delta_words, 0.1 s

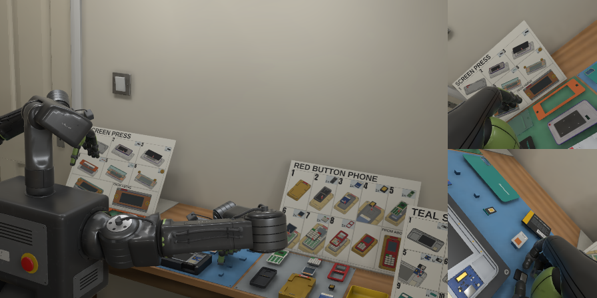R 36 728 1455, -1 100 0, 12 0 99, 9, tips 17 30 106, 18 64 107, 6 43 75, -10 40 66, -21 39 59. L -431 480 1651, 0 100 0, -41 0 -91, 96, tips 15 12 123, 21 -106 124, 4 -106 125, -13 -107 122, -28 -104 102. Base. Camera 726, 1 25 97, 100 -6 0

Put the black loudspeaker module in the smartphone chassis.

R right 0 close 6t500504500i500495500m500500500r500500500l500500499 L right 0 B500500500
